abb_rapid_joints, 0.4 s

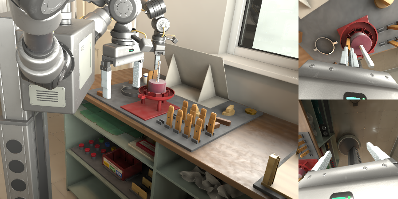R joints 161 52 -113 141 -79 52 -149, 300 -320 328, 0 0 -100, -58 -82 0, 110. L joints 142 48 -133 129 -69 25 -9, 408 348 206, 0 -1 -100, 15 -99 1, 5. Torso joints 681. Base. Camera 363 -1053 598, 1 93 -38, 100 2 8
T_ROB_R: MoveAbsJ [160.6,51.6,-113.4,141.3,-78.9,52.2,-148.8], vmax, fine, tool0;
T_ROB_R: g_MoveTo 110.0;
T_ROB_L: MoveAbsJ [142.3,48.3,-133.1,128.9,-69.0,24.9,-9.0], vmax, fine, tool0;
T_ROB_L: g_MoveTo 5.5;
Set_torso [681.5];
Set_base [0.0,0.0,0.0];

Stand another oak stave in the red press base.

T_ROB_L: MoveAbsJ [141.9,48.4,-133.2,128.9,-68.9,24.5,-8.9], vmax, fine, tool0;
T_ROB_L: g_MoveTo 0.0;
Set_base [0.1,0.0,0.0];
